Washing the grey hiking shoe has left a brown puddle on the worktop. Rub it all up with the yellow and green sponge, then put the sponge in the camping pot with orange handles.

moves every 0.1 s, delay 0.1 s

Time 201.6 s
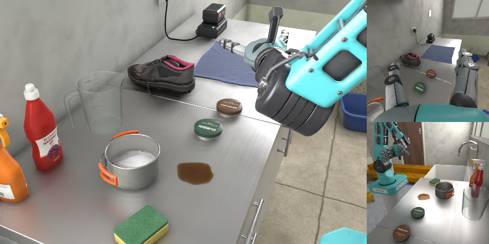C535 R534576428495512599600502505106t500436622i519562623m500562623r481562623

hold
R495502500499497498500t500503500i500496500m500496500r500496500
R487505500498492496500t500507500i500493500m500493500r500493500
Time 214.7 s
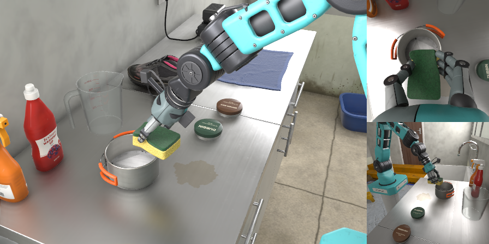C535 R479622414453584528552500585042t500467622i519521624m500523624r481524623

R492500502
R483501504
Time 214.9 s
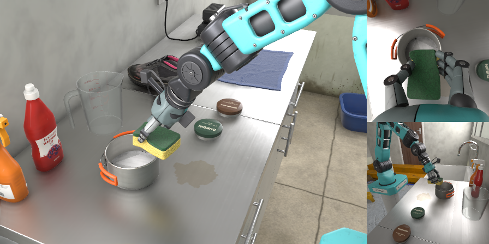C535 R479622414453584528552500585042t500467622i519521624m500523624r481524623

R474502506
R470503507
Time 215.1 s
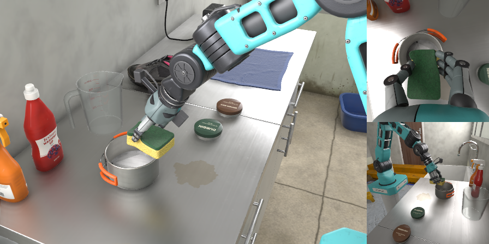C535 R474622415453584528552500585042t500467622i519521624m500523624r481524623

R474511507
R481518505
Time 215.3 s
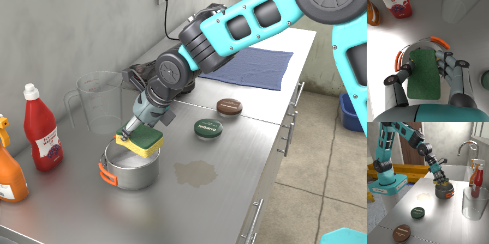C535 R469623416453584528552501585042t500467622i519521624m500523624r481524623

R490523502
R496525500
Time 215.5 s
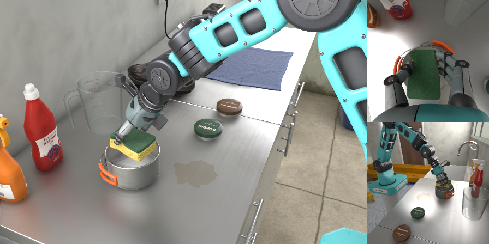C535 R465626417453584528552500585042t500467622i519521624m500523624r481524623

R499526499
R499526498
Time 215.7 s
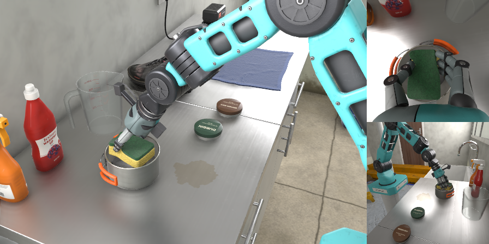C535 R464633417453584528552500585042t500467622i519521624m500523624r481524623

R500521498
R500514498
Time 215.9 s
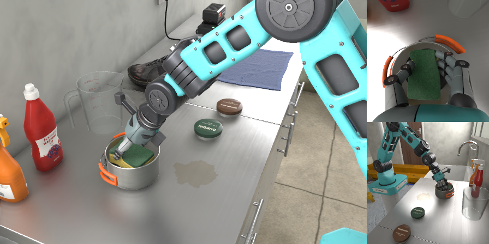C535 R463638417453584528552500586042t500467622i519521624m500523624r481524623

R500507499
hold
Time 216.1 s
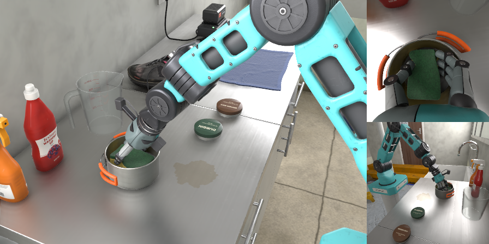C535 R463641416453584528552500585042t500467622i519521624m500523624r481524623

R500500500
hold
